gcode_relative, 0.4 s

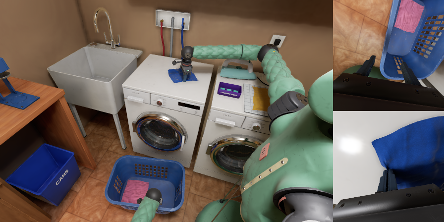R 633 -650 863, 0 0 -100, 56 -83 0, 2. L 543 61 390, 4 -19 -98, 27 -94 20, 71. Camera 365 422 1549, 26 -69 -68, -93 -38 3

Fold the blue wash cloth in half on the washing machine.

T1 G91 G1 X2.0 Y-2.2 Z0.0 A-0.1 B-0.1 C0.0 S0.0
T2 G91 G1 X0.0 Y-0.1 Z0.0
